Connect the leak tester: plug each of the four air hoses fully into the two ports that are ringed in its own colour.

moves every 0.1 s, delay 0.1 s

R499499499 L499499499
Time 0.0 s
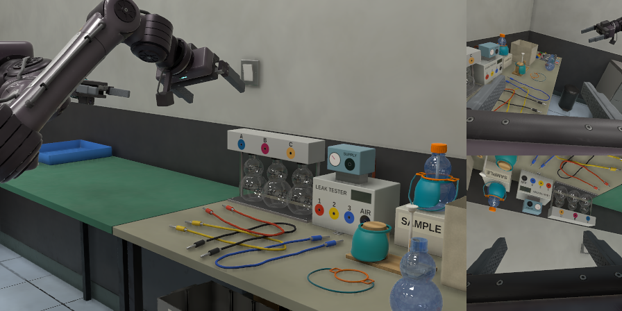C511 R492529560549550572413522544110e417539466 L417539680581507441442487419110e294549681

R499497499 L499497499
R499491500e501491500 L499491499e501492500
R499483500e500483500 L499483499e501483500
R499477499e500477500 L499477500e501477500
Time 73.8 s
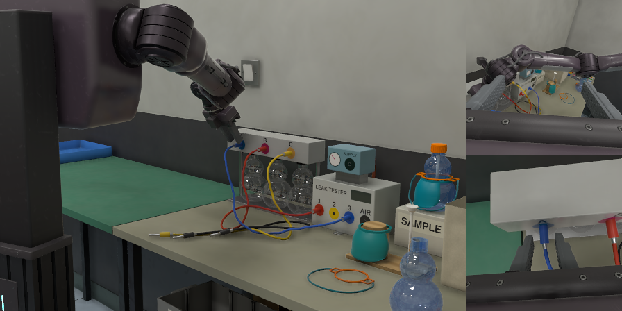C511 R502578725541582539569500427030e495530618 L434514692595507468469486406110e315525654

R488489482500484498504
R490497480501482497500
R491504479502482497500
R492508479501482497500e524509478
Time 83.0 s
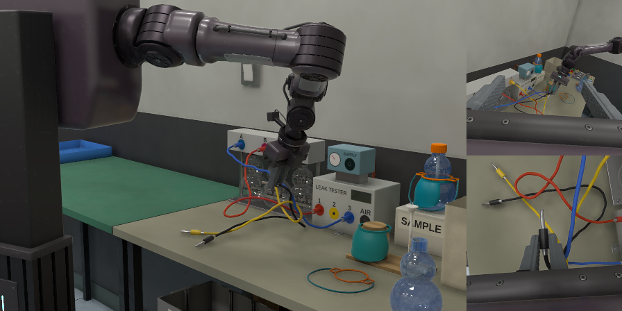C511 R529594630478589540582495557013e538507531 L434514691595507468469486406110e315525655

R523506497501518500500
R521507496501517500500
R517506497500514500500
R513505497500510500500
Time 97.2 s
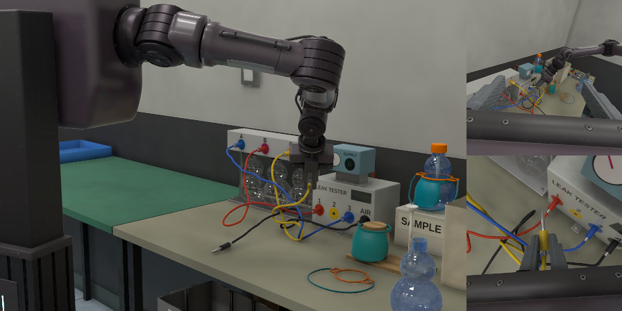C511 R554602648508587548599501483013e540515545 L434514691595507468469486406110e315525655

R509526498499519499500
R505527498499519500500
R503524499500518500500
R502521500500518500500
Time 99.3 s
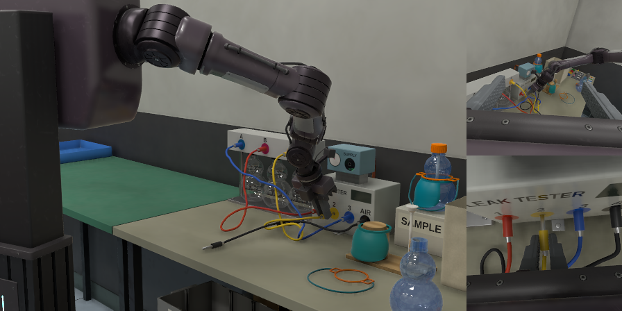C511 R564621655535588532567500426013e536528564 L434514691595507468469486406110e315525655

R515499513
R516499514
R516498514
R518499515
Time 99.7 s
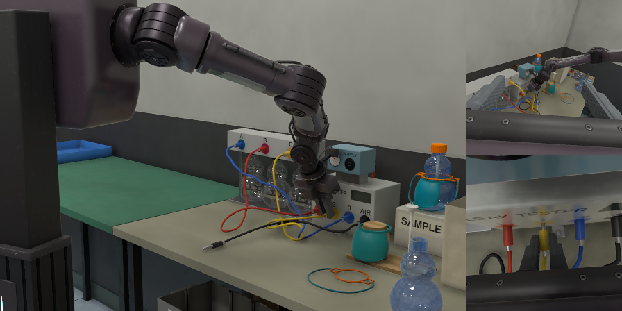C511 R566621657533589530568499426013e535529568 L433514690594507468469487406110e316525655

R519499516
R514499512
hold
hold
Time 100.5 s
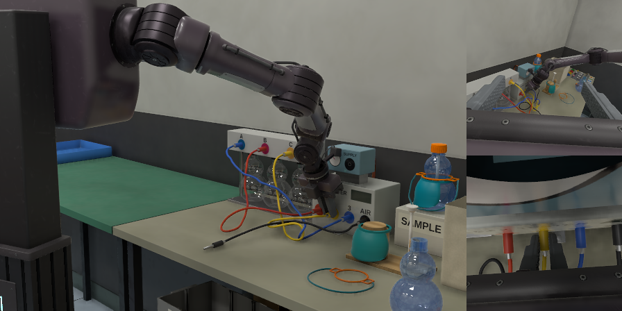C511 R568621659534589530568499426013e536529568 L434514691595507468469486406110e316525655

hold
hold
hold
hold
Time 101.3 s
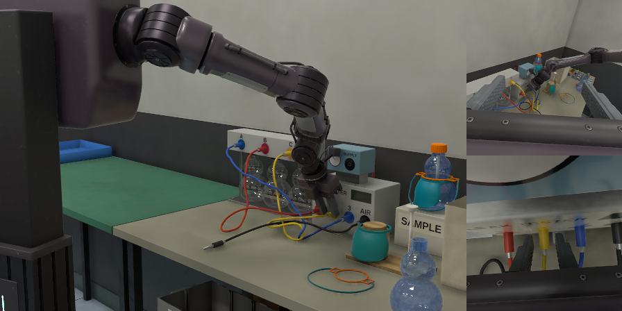C511 R568621658536588532567500426031e536529566 L434514691595507468469486406110e315524655

hold
R496489496
R491479492500498500500
R487473490500492500500
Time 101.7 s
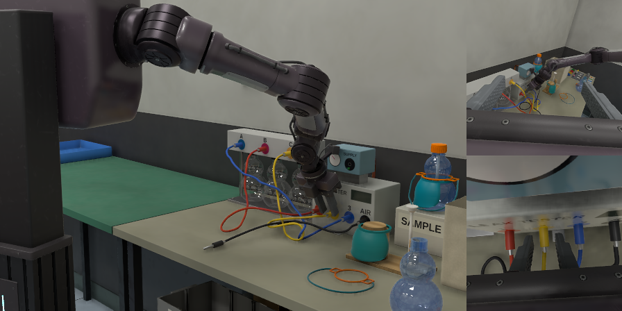C511 R566617657535588533568500427031e537527563 L434514691595507468469486406110e315524654

R485473489500487500504
R484476489500484500500
R482481489500482500500
R482485490500481500500
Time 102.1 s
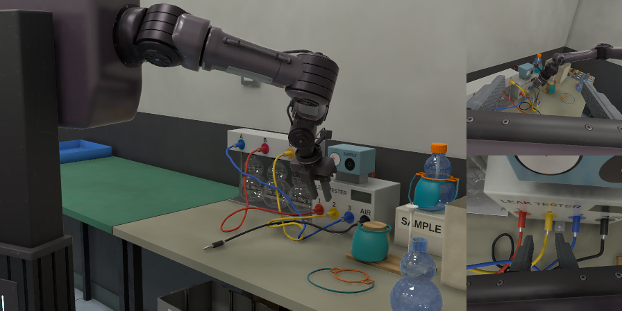C511 R559606652527588540583500444031e540520553 L434514691595507468469487406110e315524655

R482488491500481500500
R483491492500481500500
R483494492501481500500
R483496493501482500500
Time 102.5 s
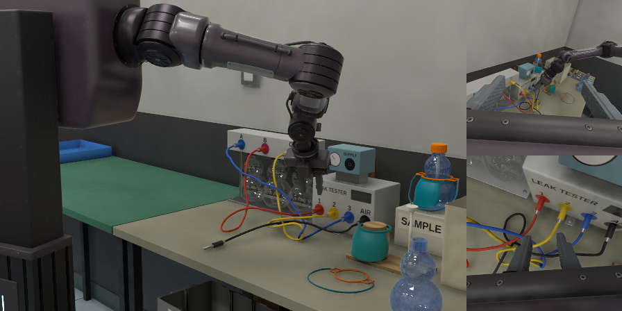C511 R552602649515587546596499471035e540516545 L434514691595507468469486406110e315525655

R483497493500482500500
R483499494500482499500e501493496
R484500494501481500500
R485500495501481500500
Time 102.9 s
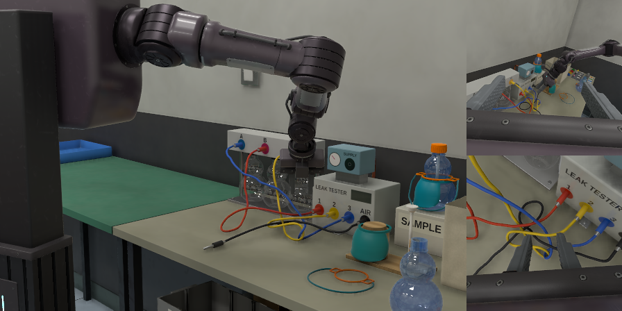C511 R544602647502587549600499498035e540514542 L434514691595507468469486406110e315525655

R484502494500482500500
R483502495500482500500
R484503495500481500500
R484503495500481500500
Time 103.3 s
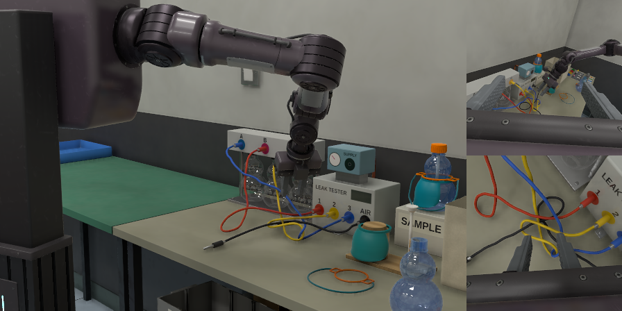C511 R538603644488587548596499527035e540514542 L434514691595507468469487406110e315525655

R485503495500482500500
R485504495500482499500
R484504496500482499500
R484504496500482500500
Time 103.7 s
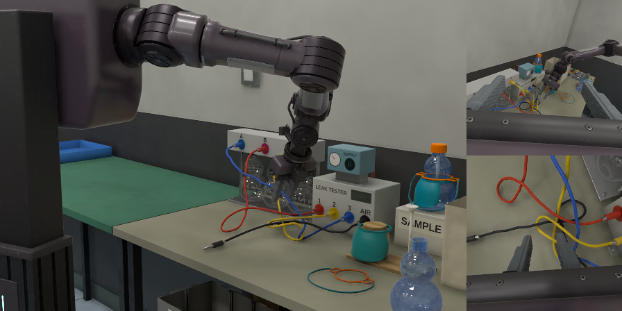C511 R531605643476587543585498552035e540514544 L434514691595507468469486406110e315525655

R484504496500482500500
R484504494499481500500
R484504494499481499500
R484504495500482499500
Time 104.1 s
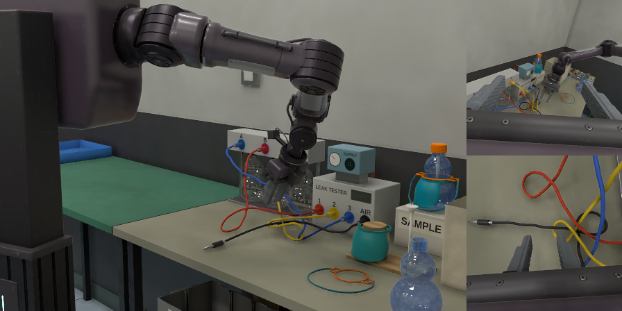C511 R524607641465588534567498574035e541516549 L434514691595507468469486406110e315525655

R483504495500482500500
R484504494499482499500
R483504494499481499500
R484504495500481499500
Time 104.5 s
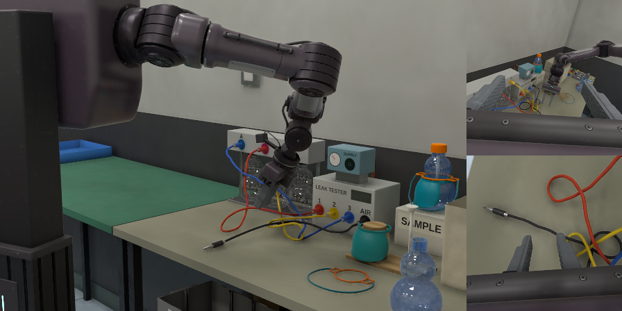C511 R517609639458588522544498590035e540517555 L434514691595507468469486406110e315525655

R484504494500482499500e500499520
R483503493499482499500e499499520
R483503494499482499500
R484504493499482499500
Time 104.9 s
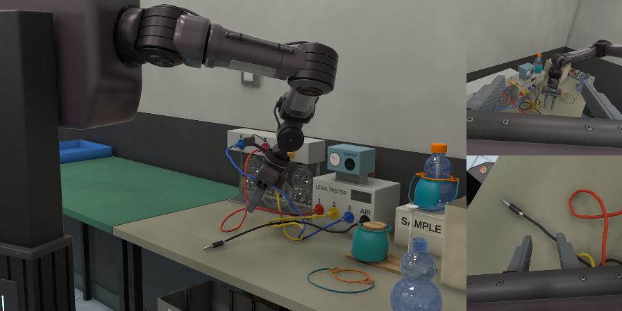C511 R510611637455589509517498599035e540517562 L434514691595507468469486406110e315525655

R485503493500482498500
R485503493500481498500
R485503493500481499500
R486503493500482499500
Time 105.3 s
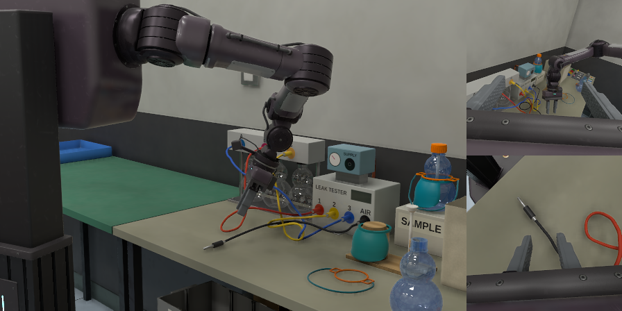C511 R503613634456590496488499599035e539518569 L434514691595507468469486406110e315525655

R488503494500482499500
R489504494499482499500
R491504494499483499500
R494503495500485499500
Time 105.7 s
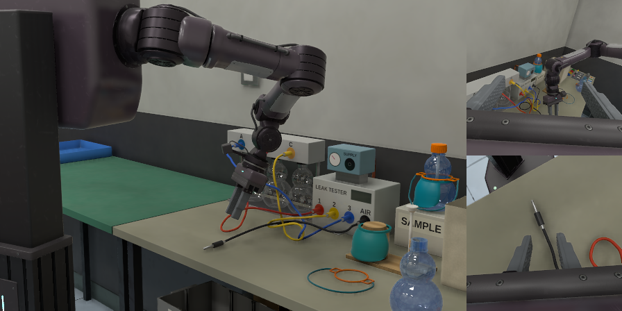C511 R499615632460590484462500593035e537518577 L434514691595507468469486406110e315525655

R496502496500487499500
R498501496500491500500e496496515
R499501497500494500500e497494512
R500500499500497500500
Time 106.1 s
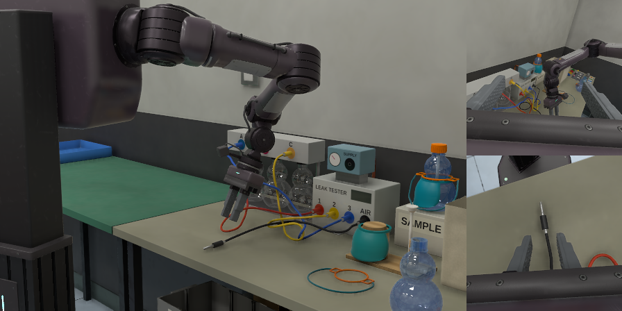C511 R498616631464591478449500586035e535517582 L434514691595507468469487406110e315524654

hold
hold
hold
R496510496500498501500
R491521493499496501500
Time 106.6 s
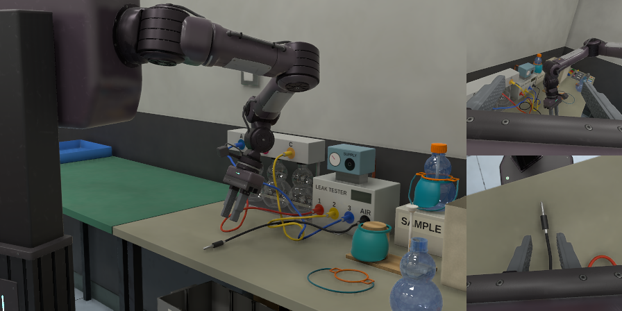C511 R497616631464590478448500585035e535518583 L434514691595507468469486406110e315524654

R488527492499495501500
R488527493500496502500
R490524493500498501500
R493518494
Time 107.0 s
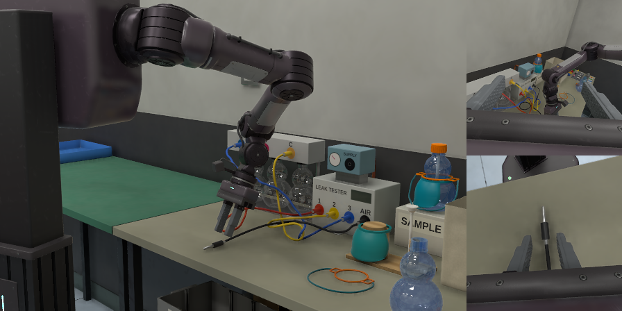C511 R493628628463589474442500582035e531524586 L434514692595507468469486406110e315524655

R496509496
R499502497
hold
R500500499500500500466
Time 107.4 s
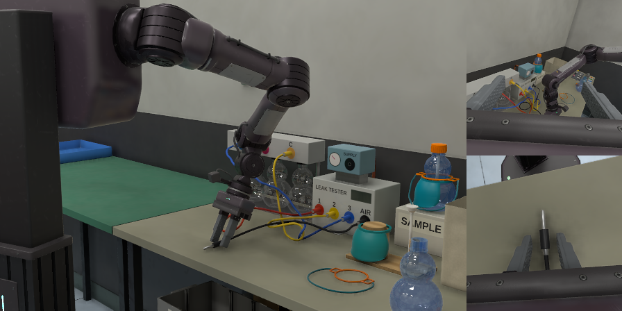C511 R491631627463589474442500581035e531525586 L434514691595507468469486406110e315524654

hold
hold
hold
hold
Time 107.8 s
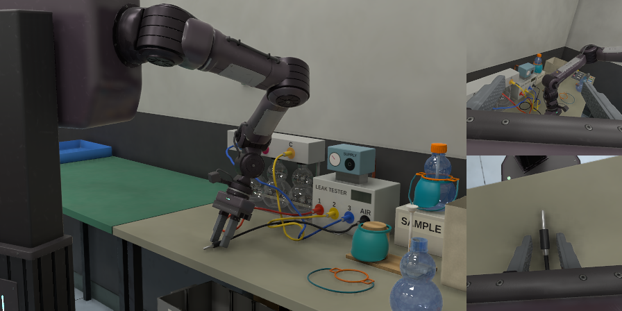C511 R491632627463589474442500581021e530525586 L434514691595507468469486406110e315524655

hold
R500499499
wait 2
R500488499500502500500
R501475499500504500500
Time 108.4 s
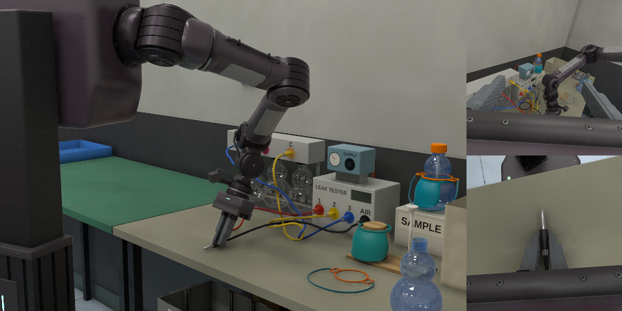C511 R491631627463589474442500582013e531524585 L434514691595507468469486406110e315524654

R503466500501509501500
R505462501501514501500
R508460502500517501500
R511462503500519501500
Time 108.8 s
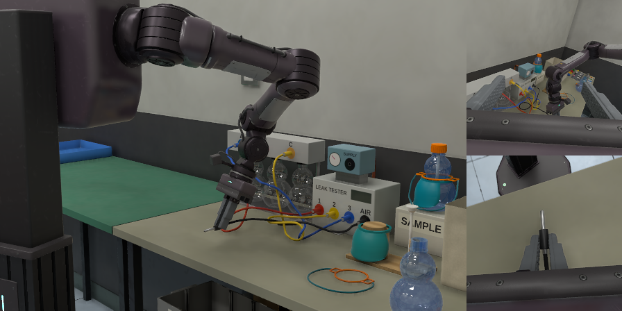C511 R493616627459589481456499590013e537518575 L434514691595507468469486406110e315524654

R513464504500519502500e510483477
R514467504500518502500e507486477
R514470504501518501500e506490478
R515473504501519501500
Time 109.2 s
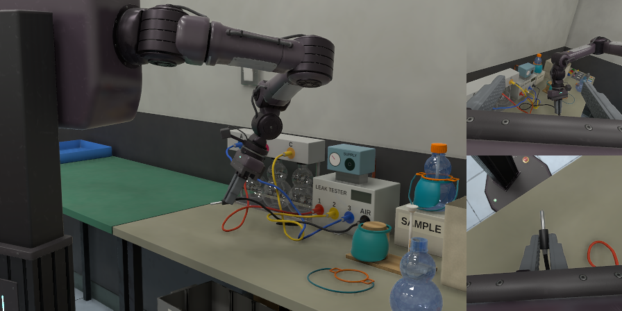C511 R499601630454589494484498599013e541512563 L434514691595507468469486406110e315524655

R516476504501519501500
R515479504500519501500
R515481504500519501500
R515483503501518501500
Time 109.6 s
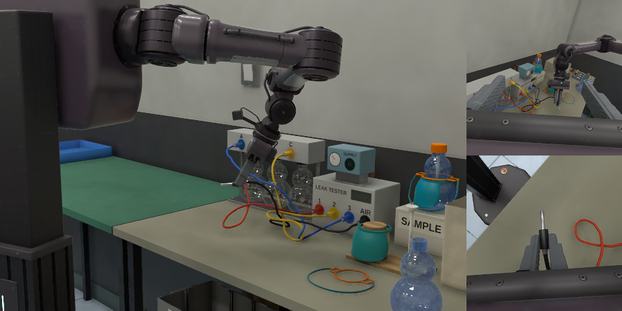C511 R505591632453588508513497599013e542509553 L434514691595507468469487406110e315525655

R514486503501518501500
R513488503501519501500
R512490502501519501500
R512491501501519501500
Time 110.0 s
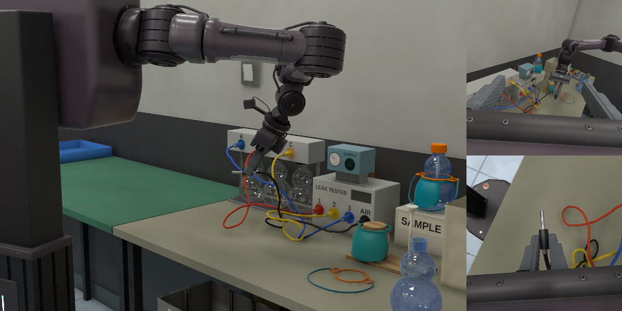C511 R512585634456587523540497591013e541507544 L434514691595507468469486406110e315525655

R512493501501518500500
R512495501501518500500
R511496500500519501500
R510497499500519501500
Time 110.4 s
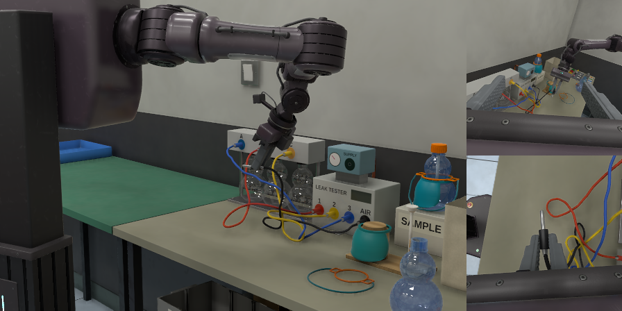C511 R517583634463586535564496577013e540506536 L434514691595507468469486406110e315525655

R510498499501518500500
R510500498501518500500
R510500497500519500500
R510501497500519500500
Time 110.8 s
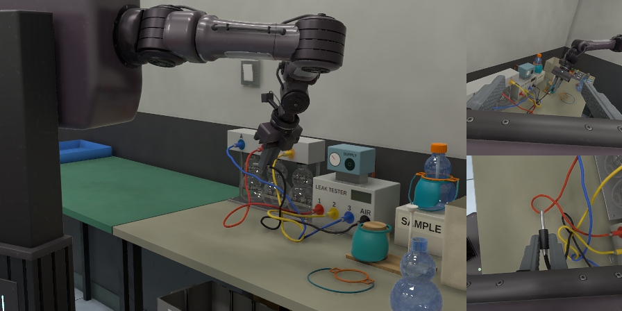C511 R522582634474586545583497555013e538504529 L434514691595507468469486406110e315525655

R510502497501519500500
R511502496500519500500
R511502495500518500500
R511502496500518500500
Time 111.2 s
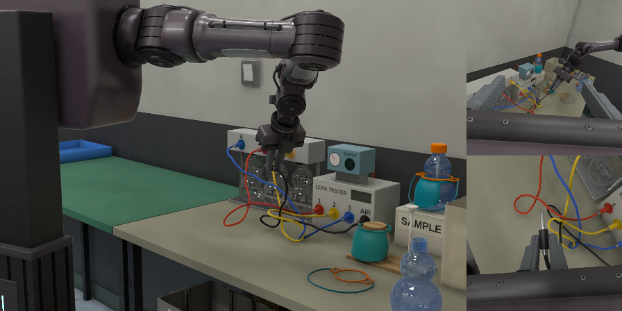C511 R527583633487585551596497529013e537503525 L434514691595507468469486406110e315525655

R513503496500519500500
R514503495500519500500
R515502495500519500500
R516501496500518500500
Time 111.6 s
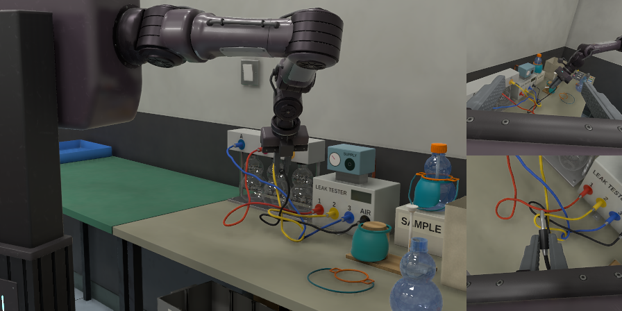C511 R533585632502585552600497501013e536502523 L434514691595507468469486406110e315525655

R517500497500518500500
R519500498500519500500
R521500499500519500500
R523499500500518500500
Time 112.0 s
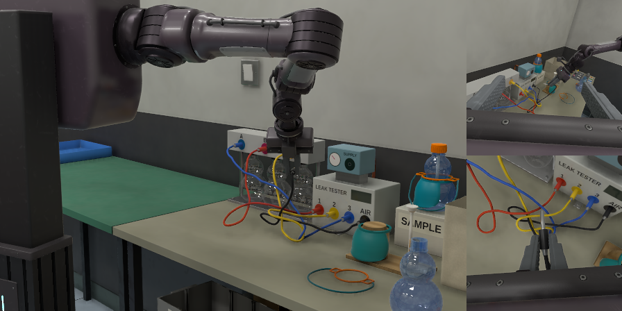C511 R541585631516585550596498473013e536503525 L434514691595507468469486406110e315525655

R525498502500518501500
R527498504500519501500
R529497508500519500500
R530497512500518500500e509505525
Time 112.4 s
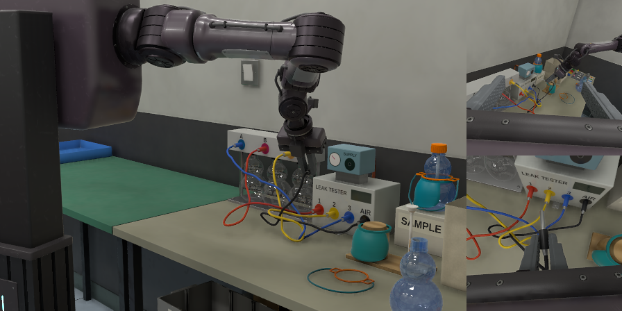C511 R553585633528585544585499447013e538505531 L434514691595507468469487406110e315525655

R529497514500516500500
R526497515500514500500
R520499513500509500500
R514498511501504499500
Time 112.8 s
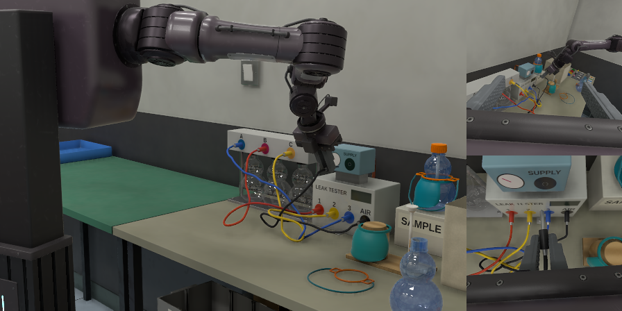C511 R565585640537585536570500429013e541507541 L434514691595507468469486406110e315524655

R507498505
hold
R500499499500500500500
hold
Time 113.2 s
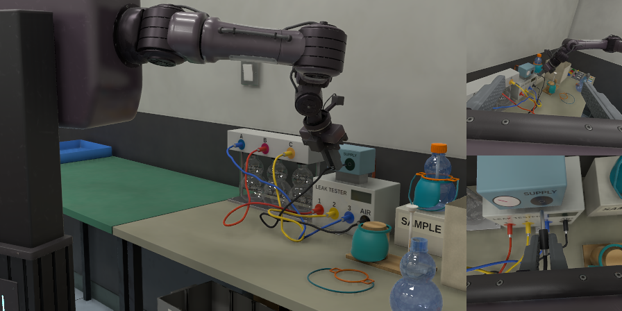C511 R568584642539585536569500427013e541508543 L434514691595507468469487406110e315524654

R499499499
R500499499
R502499501499502500500
R504499504499503500500
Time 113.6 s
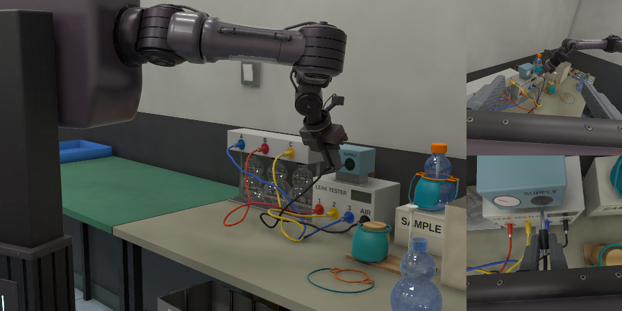C511 R568585642539585536568500427013e541508544 L434514691595507468469486406110e315524655

R506499507
R509499508
R510499508
R510499508
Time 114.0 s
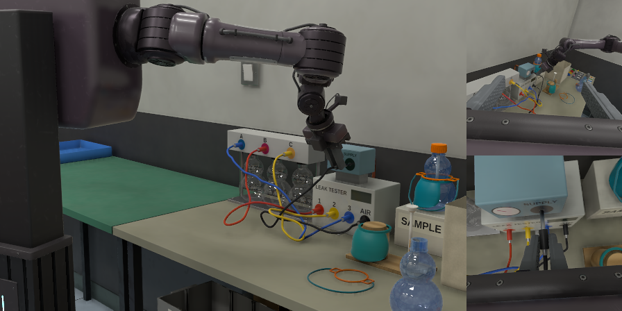C511 R571585646539585534567499425013e542509548 L434514691595507468469486406110e315524655

R510499509
R514499512
R516499513
R516499513502501499500
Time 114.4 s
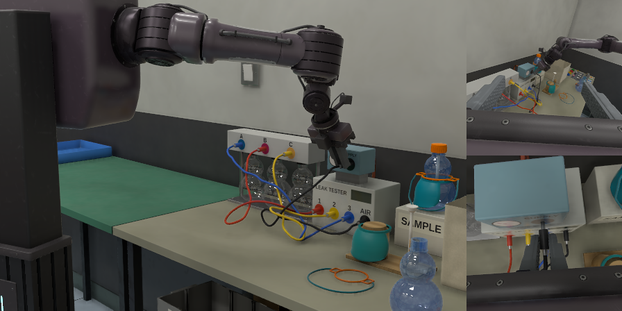C511 R574585648538586533567499426013e542510552 L433514690595507468469487406110e316525655

R518499514e500499511
R519499516
hold
R519499516
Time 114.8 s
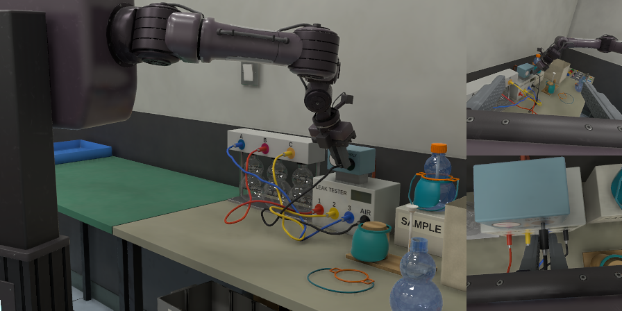C511 R574585648537587532567499426013e542510554 L432513690595507468469487406110e316525655

hold
hold
hold
hold
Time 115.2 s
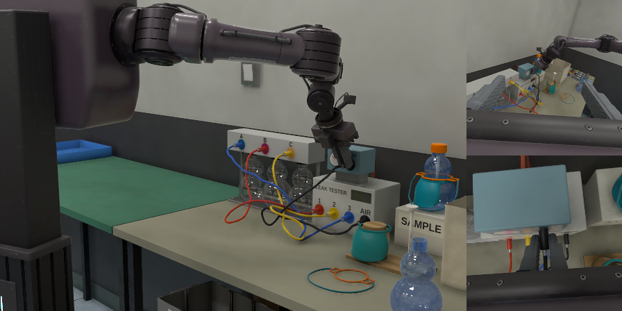C511 R576585650537587532567499426013e542510555 L433514691595507468469487406110e316525655

R505498504
R500498499504501497518
R498498498
hold
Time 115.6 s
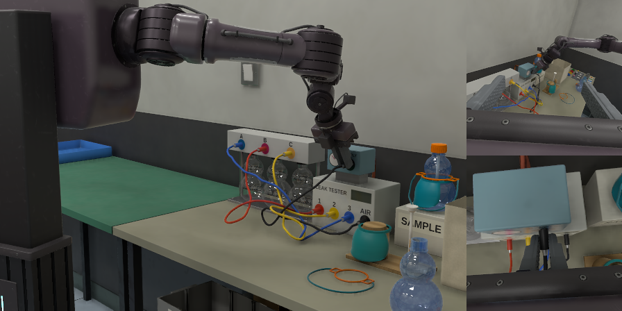C511 R576585650538586533567499426013e542509553 L434514692595507468469486406110e316525655

hold
hold
hold
hold
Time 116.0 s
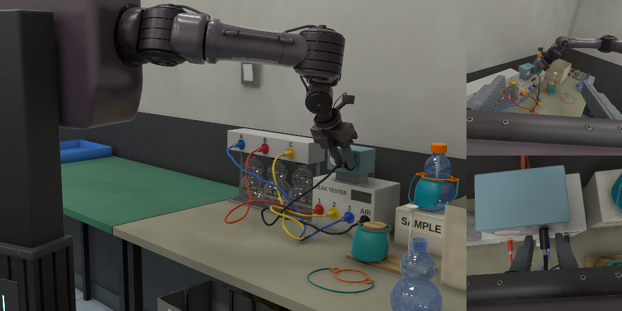C511 R575584649539585534566500425031e542509552 L434514691595507468469487406110e315524655

hold
R495490495
R490480491501500500500
R484472486504500497500
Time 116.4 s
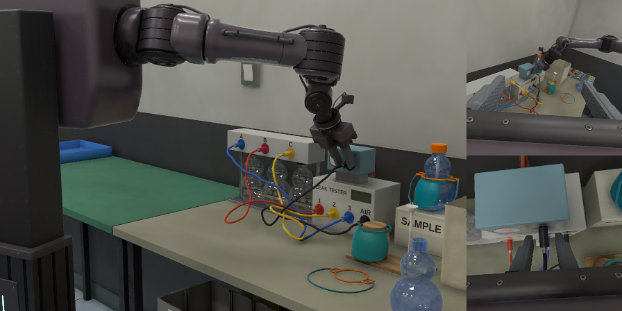C511 R574582648539585535566500425031e542508549 L434514692595507468469486406110e315524655

R480469482506500493500
R477469479508500491500
R476472479509500490500
R479477482508500491500
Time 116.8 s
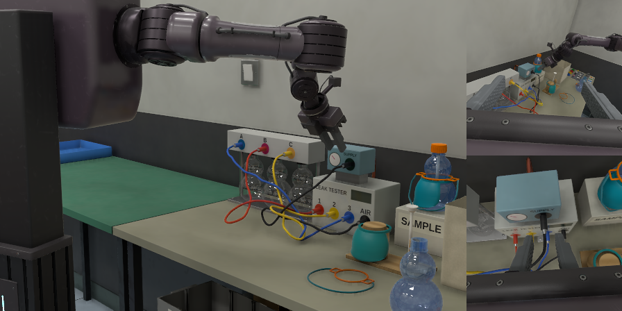C511 R566569640548576543566500425031e539504534 L434514691594507468469487406110e315524655

R484483486506500493500
R491490493
R497497498501500499500
hold
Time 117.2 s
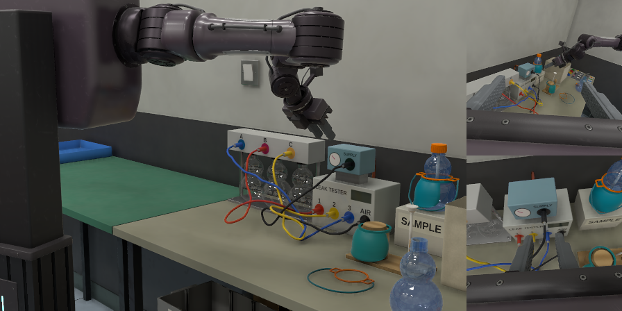C511 R560563635554569548566500425031e538502528 L434514691595507468469487406110e315525655

hold
hold
hold
hold
